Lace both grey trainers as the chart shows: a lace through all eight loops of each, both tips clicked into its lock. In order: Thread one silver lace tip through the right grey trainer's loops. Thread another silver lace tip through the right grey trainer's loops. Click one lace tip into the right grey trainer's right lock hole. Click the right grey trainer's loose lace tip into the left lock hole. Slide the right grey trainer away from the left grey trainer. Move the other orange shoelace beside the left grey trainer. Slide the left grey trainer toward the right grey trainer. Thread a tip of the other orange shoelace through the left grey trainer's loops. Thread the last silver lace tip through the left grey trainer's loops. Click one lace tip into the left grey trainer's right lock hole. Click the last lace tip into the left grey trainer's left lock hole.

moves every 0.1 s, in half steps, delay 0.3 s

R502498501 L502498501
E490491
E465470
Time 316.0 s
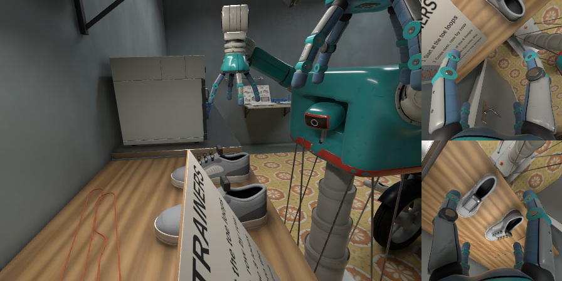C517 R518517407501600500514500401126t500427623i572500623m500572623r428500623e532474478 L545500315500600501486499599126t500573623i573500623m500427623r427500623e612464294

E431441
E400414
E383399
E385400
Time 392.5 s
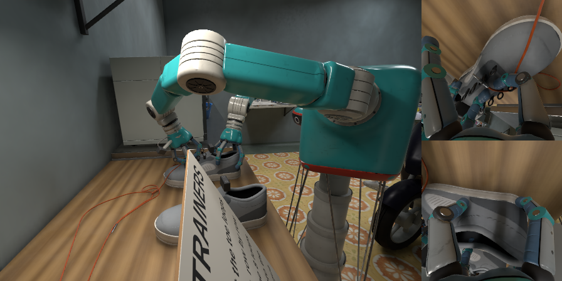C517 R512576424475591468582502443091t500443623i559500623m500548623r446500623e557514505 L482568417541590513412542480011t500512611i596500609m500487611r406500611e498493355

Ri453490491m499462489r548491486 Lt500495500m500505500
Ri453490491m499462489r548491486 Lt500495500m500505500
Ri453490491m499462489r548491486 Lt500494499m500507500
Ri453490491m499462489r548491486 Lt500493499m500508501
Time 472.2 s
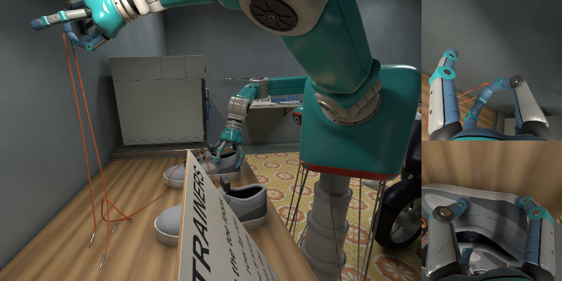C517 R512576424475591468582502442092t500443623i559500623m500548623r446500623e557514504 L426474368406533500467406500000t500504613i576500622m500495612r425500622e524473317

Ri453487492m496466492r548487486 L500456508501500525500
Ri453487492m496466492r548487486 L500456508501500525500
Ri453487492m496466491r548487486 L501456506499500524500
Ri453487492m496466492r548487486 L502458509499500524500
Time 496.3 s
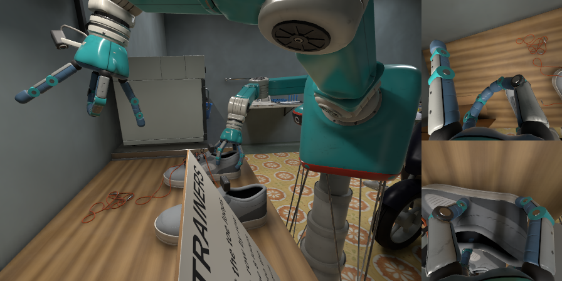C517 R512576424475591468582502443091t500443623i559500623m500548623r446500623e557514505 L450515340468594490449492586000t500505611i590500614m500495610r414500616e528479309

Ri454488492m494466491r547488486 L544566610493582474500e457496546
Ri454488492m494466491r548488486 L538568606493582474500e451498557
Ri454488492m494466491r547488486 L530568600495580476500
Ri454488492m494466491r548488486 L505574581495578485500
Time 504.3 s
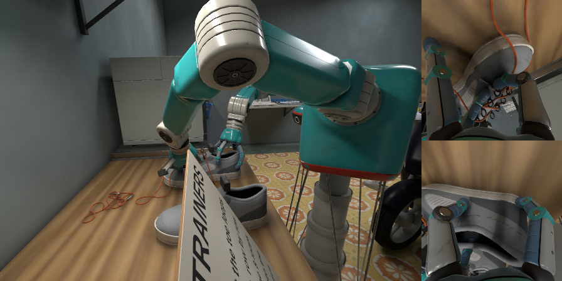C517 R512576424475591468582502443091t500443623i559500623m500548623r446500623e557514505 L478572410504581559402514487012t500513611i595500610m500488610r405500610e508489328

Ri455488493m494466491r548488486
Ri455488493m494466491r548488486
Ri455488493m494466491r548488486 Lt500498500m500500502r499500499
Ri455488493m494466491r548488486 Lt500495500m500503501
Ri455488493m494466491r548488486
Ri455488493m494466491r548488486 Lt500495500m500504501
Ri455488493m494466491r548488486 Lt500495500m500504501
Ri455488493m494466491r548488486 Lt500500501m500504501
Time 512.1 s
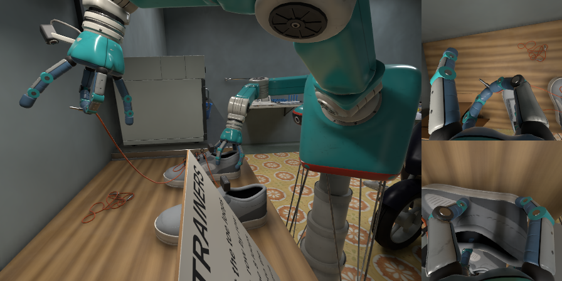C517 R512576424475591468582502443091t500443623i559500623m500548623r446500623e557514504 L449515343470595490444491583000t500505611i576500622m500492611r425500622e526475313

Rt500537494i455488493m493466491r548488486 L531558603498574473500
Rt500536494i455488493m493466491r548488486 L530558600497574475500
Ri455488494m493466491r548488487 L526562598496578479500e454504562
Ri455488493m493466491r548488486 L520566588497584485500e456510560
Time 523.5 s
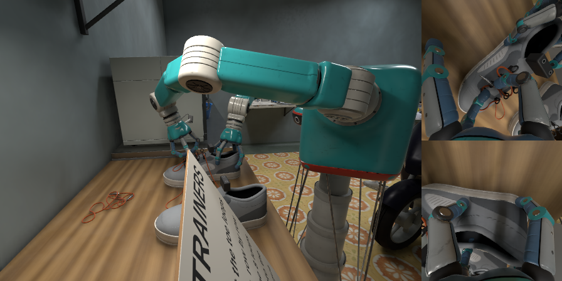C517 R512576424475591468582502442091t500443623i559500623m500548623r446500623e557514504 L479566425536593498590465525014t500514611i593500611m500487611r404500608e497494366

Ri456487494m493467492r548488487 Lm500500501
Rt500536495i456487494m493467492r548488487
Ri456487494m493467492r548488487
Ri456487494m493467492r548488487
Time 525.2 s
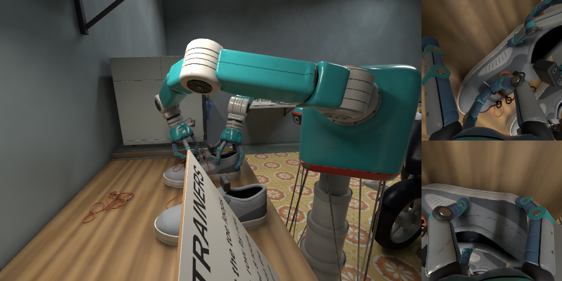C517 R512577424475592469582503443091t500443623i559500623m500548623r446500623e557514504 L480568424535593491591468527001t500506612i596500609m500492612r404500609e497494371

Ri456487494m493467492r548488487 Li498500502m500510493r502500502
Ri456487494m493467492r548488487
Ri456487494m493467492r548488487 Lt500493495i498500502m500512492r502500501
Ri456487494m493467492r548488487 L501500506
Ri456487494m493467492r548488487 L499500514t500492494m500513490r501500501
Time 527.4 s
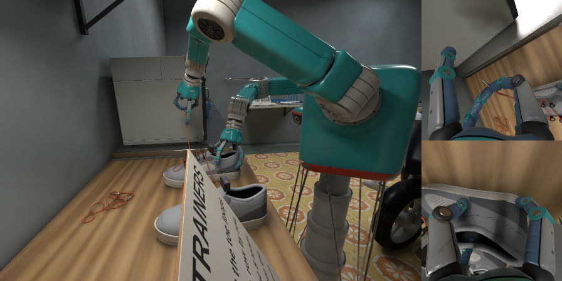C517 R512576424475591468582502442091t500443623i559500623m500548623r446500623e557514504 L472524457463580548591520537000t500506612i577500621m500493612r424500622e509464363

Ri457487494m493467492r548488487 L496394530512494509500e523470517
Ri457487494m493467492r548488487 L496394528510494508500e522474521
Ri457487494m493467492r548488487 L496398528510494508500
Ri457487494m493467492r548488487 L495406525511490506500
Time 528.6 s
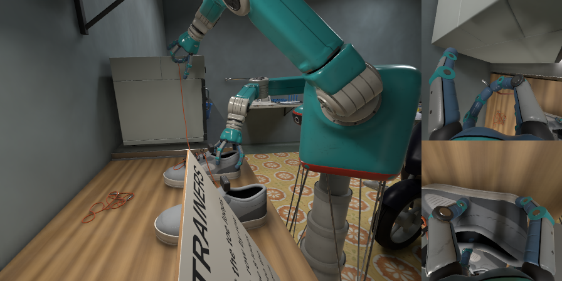C517 R512576424475591468582502442091t500443623i559500623m500548623r446500623e557514504 L466487466438569539559507580000t500506612i576500621m500493612r425500622e520452377

Ri457487494m493467492r548488487 L480608451515406450500t500491492m500514488
Ri457487494m493467492r548488487 L480608451515406448500t500490491m500516487
Rt499535495i457487494m493467492r548488487 L478612448515404448500t500491492m500514488
Rt499536495i457487494m493467492r548488487 L474608447516408454500t500489490m500517486
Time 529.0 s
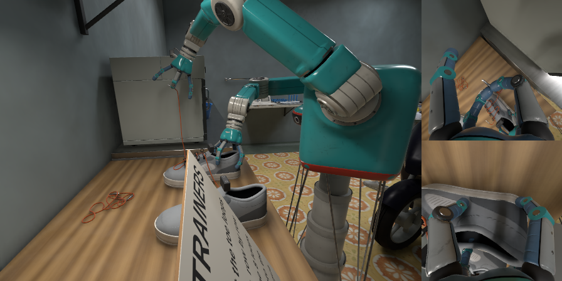C517 R512576424475591468582502442091t500443623i559500623m500548623r446500623e557514504 L462512456454588508490486599000t500506612i576500622m500493612r425500622e516460386

Ri457487494m493467492r548488487 L472600449513416466500t500487489m500519483
Rt499535495i457487494m493467492r548488487 L469590446509426479500t500486487m500521480
Ri457487494m493467492r548488487 L465584445504432491500t500484485m500523477e479544483
Ri457487494m493467492r548488487 L461580445502436498500t500487488m500520482r501500501
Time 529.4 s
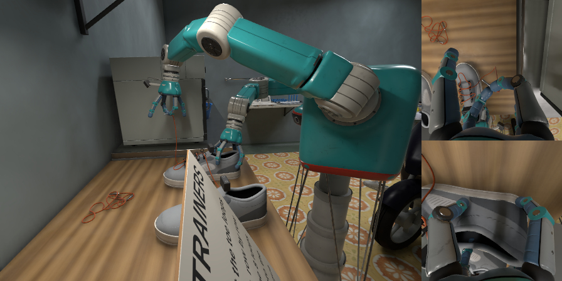C517 R512576424475591468582502442091t500443623i559500623m500548623r446500623e557514504 L457538444492600498420495560000t500506612i575500622m500493612r425500622e504479387

Ri457487494m493467492r548488487 L461580445502438502500t500491492i499500500m500514489r502500501
Rt500536495i457487494m493467492r548488487 L465578443502450502500r501500501
Ri457487494m493467492r548488487 L473572447500466500500
Rt499535495i457487494m493467492r548488487 L484554460500482500500
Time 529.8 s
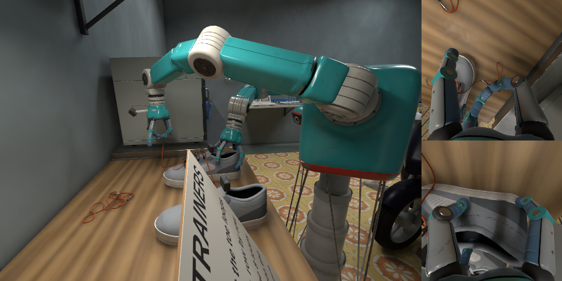C517 R512576424475591468582502442091t500443623i559500623m500548623r446500623e557514504 L450555434500600500402500519000t500506612i575500622m500493612r425500622e501487385

Ri457487494m493467492r548488487 L493536474
Ri457487494m493467492r548488487 L499516485
Rt499536495i457487494m493467492r548488487
Ri457487494m493467492r548488487
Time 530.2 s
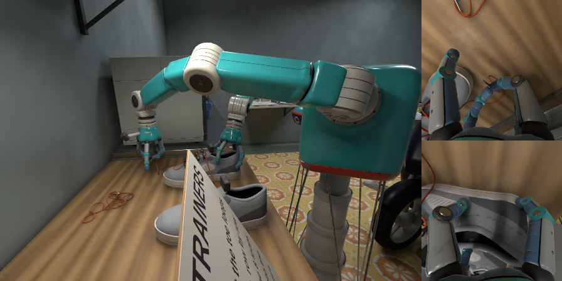C517 R512576424475591468582502442091t500443623i559500623m500548623r446500623e557514504 L443572423500600500400500491000t500506612i574500622m500493612r425500623e498496380

Ri457487494m493467492r548488487 L502496500
Ri457487494m493467492r548488487
Ri457487494m493467492r548488487
Rt499535495i457487494m493467492r548488487 L502504500
Ri457487494m493467492r548488487 L502518500
Ri457487494m493467492r548488487 L502536498
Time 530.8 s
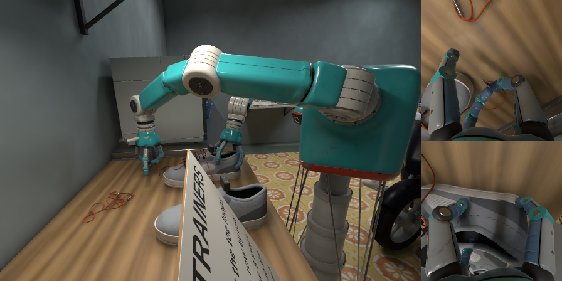C517 R512576424475591468582502442091t500443623i559500623m500548623r446500623e557514504 L443573421500600500400500491000t500506612i574500622m500493612r425500623e497496379

Rt499536495i457487494m493467492r548488487 L500552498
Ri457487494m493467492r548488487 L500554498
Ri457487494m493467492r548488487 L502538500
Rt499535495i457486494m493467492r548488487 L502518500t500495496m500508494
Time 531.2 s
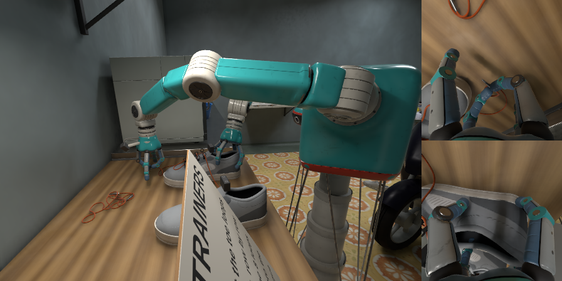C517 R512576424475591468582502442091t500443623i559500623m500548623r446500623e557514504 L443579421500600500400500491000t500506612i574500622m500493612r425500623e497499380

Ri457486494m493467492r548488487 Lt500499500m500501500
Rt500536495i457486494m493467492r548488487 Lt500501500m500499500
Ri457486494m493467492r548488487 Lt500503500m500497500
Rt499535495i457486494m493467492r548488487 Lt500505500m500496500
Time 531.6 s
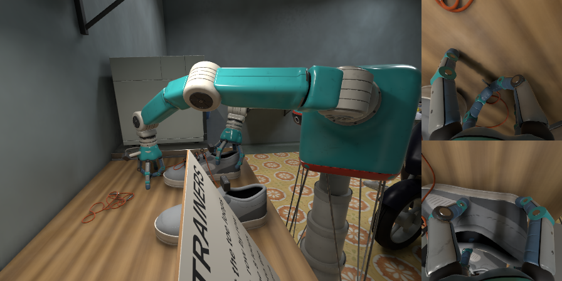C517 R512576424475591468582502442091t500443623i559500623m500548623r446500623e557514504 L443586422500600500400500491000t500506612i574500622m500493612r425500622e497505381

Ri457486494m493467492r548488487 Lt500508500i504500498m500493500r496500498
Ri457486494m493467492r548488487 Lt500505499i510500495m500495499r486500492
Ri457486494m493467492r548488487 Lt500503499i518500489r485500491
Ri457486494m493467492r548488487 Li515500490r487500492
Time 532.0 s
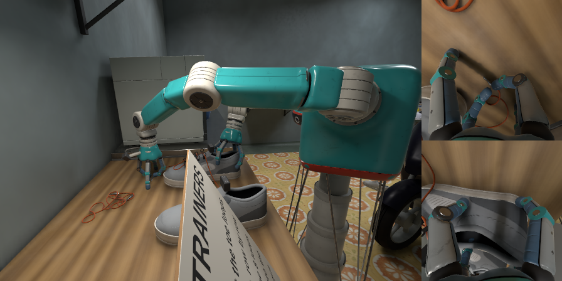C517 R512576424475591468582502442091t500443623i559500623m500548623r446500623e557514504 L443586422500600501400500491009t500511612i575500622m500489612r425500622e497505381

Ri457486494m493467492r548488487 Li511500492r489500492
Ri457486494m493467492r548488487 L502500502i507500495
Ri457486494m493467492r548488487 L500506508
Ri457486494m493467492r548488487 L502510511
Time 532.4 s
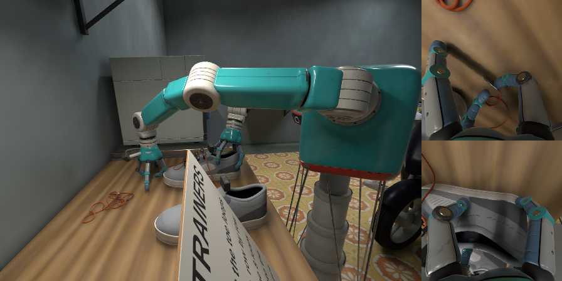C517 R512576424475591468582502442091t500443623i559500623m500548623r446500623e557514504 L443587421500600500400500491015t500514611i591500613m500486611r409500613e497505381

Ri457486494m493467492r548488487 L501508506
Ri457486494m493467492r548488487 L500504500
Rt499536495i457486494m493467492r548488487
Ri457486494m493467492r548488487
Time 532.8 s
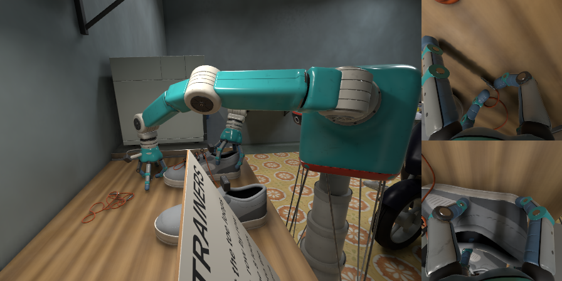C517 R512576424475591468582502442091t500443623i559500623m500548623r446500623e557514504 L443589423500600500400500491015t500514611i596500609m500486611r405500610e497507383

Ri457486494m493467492r548488487
Rt499535495i457486494m493467492r548488487 Lm500500501
Ri457486494m493467492r548488487
Ri457486494m493467492r548488487
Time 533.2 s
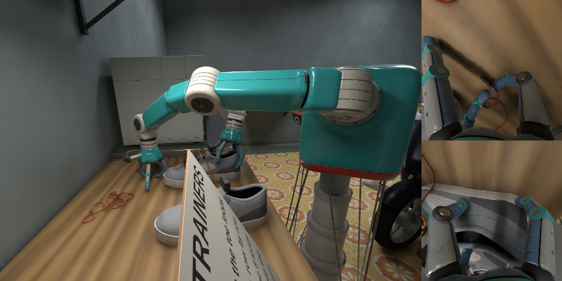C517 R512576424475591468582502442091t500443623i559500623m500548623r446500623e557514504 L443589423500600500400500491015t500514611i596500609m500486611r405500610e497508383

Rt499536495i457486494m493467492r548488487
Ri457486494m493467492r548488487
Ri457486494m493467492r548488487
Rt499535495i457486494m493467492r548488487 L502500500500510500500t500501501
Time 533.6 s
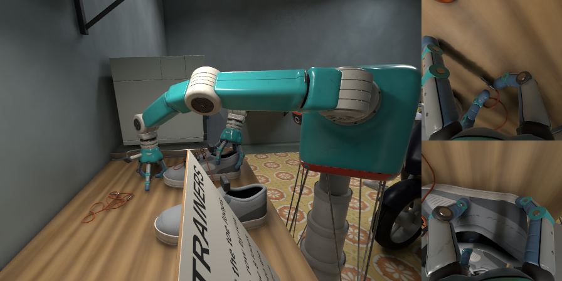C517 R512576424475591468582502442091t500443623i559500623m500548623r446500623e557514504 L443589423500600500400500491015t500514611i596500609m500486611r405500610e497508383

Ri457486494m493467492r548488487 L502496500500526500500
Ri457486494m493467492r548488487 L502496500500530500500
Ri457486494m493467492r548488487 L500500500t500500501m500500501
Ri457486494m493467492r548488487 L500502500
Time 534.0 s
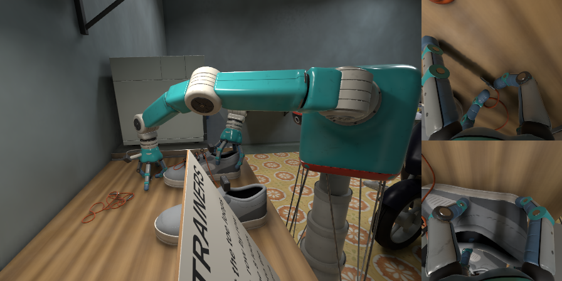C517 R512576424475591468582502442091t500443623i559500623m500548623r446500623e557514504 L443589423500600500400500497015t500514611i596500609m500486611r405500610e497508383

Rt499536495i457486494m493467492r548488487
Ri457486494m493467492r548488487 L502502498t500495500m500505500
Ri457486494m493467492r548488487
Rt499535495i457486494m493467492r548488487 Lt500495500m500505500
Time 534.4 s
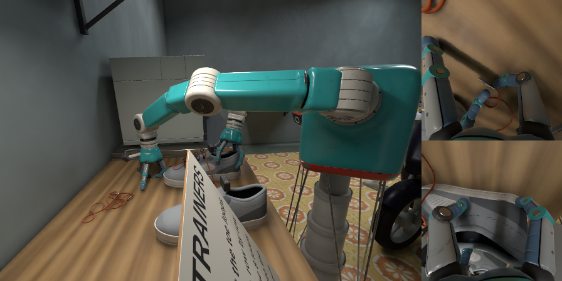C517 R512576424475591468582502442091t500443623i559500623m500548623r446500623e557514504 L443589423500600500400500507014t500514611i596500609m500486611r405500610e497508383

Ri457486494m493467492r548488487 Lt500495500m500505500
Ri457486494m493467492r548488487 Lt500496500m500504500
Ri457486494m493467492r548488487 Lt500501500m500501500
Rt499536495i457486494m493467492r548488487 Lt500497497i499500501m500506496r500500499
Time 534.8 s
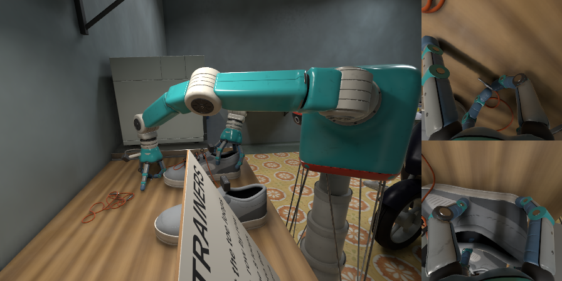C517 R512576424475591468582502442091t500443623i559500623m500548623r446500623e557514504 L443589423500600500400500507003t500508611i596500609m500491611r405500610e497508383

Ri457486494m493467492r548488487 Li498500502r501500501
Rt499535495i457486494m493467492r548488487 L500498500t500496498
Ri457486494m493467492r548488487 L500494498i498500502
Ri457486494m493467492r548488487 L502488498r501500501
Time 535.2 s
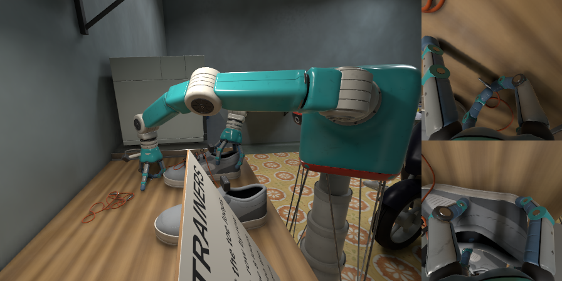C517 R512576424475591468582502442091t500443623i559500623m500548623r446500623e557514504 L443589423500600500400500507000t500507610i596500609m500493610r406500610e497508383

Ri457486494m493467492r548488487 L502482498
Ri457486494m493467492r548488487 L500476500
Ri457486494m493467492r548488487 L500472498t500495497i499500501m500507495r501500501
Ri457486494m493467492r548488487 L502466500m500508494
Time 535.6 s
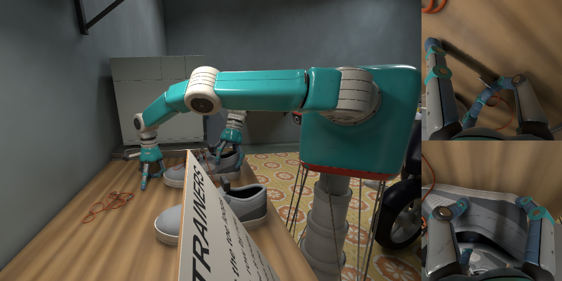C517 R512576424475591468582502442091t500443623i559500623m500548623r446500623e557514504 L443588423500600500400500507000t500506611i594500611m500493611r406500611e497508383

Ri457486494m493467492r548488487 L502462500
Ri457486494m493467492r548488486 L502470498t500494495i499500501m500510493r502500501
Ri457486494m493467492r548488487 L500484498i498500501m500511492
Ri457486494m493467492r548488487
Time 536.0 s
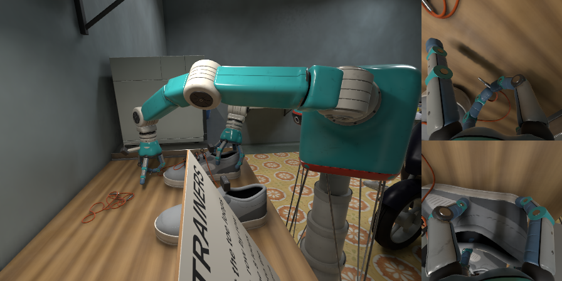C517 R512576424475591468582502442091t500443623i559500623m500548623r446500623e557514504 L443582424500600500400500507000t500506611i593500612m500493611r407500612e497504382

Ri457486494m493467492r548488487 Lt500492494i499500501m500512491r504500503
Ri457486494m493467492r548488487 Li496500503m500513490
Ri457486494m493467492r548488487 L502490498t500491493m500514489r504500503
Ri457486494m493467492r548488487 L504478499500496500500t500491492i498500502m500515488r504500502
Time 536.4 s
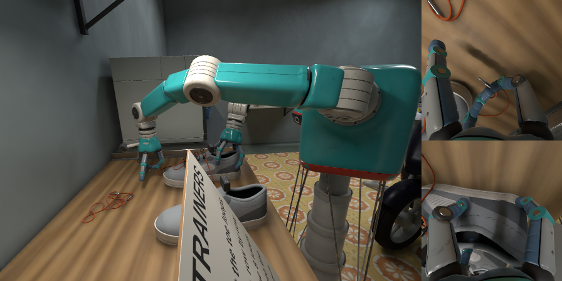C517 R512576424475591468582502442091t500443623i559500623m500548623r446500623e557514504 L443579423500600500400500507000t500506611i591500613m500493611r410500613e497502381

Ri457486494m493467492r548488486 L506454501500492500500t500490492i498500501r503500502
Ri457486494m493467492r548488487 L510426502500488500500t500490491m500516486r502500501
Ri457486494m493467492r548488487 L518412504500484498500e510440492
Ri457486494m493467492r548488487 L528414504501482494500t500489490i497500502m500518485r502500501e512440490
